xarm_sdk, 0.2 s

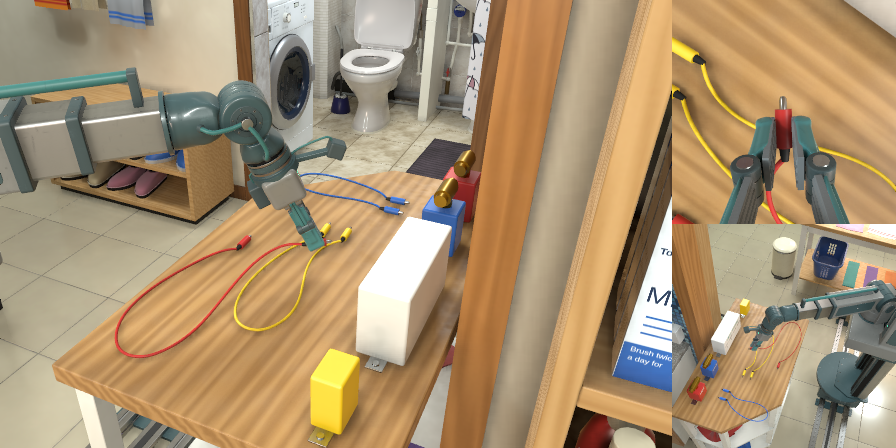R 589 419 71, 32 25 -91, 60 -80 0, 11. Base. Camera 946 -308 575, -34 79 -51, 91 41 2
arm.set_servo_cartesian([589.0, 419.2, 70.7, -179.8, -24.1, 36.9])
arm.set_gripper_position(98)
base.move(0.0, 0.0, 0.0)

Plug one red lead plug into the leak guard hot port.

arm.set_servo_cartesian([613.0, 415.1, 70.2, -180.3, -24.3, 24.7])
arm.set_gripper_position(0)
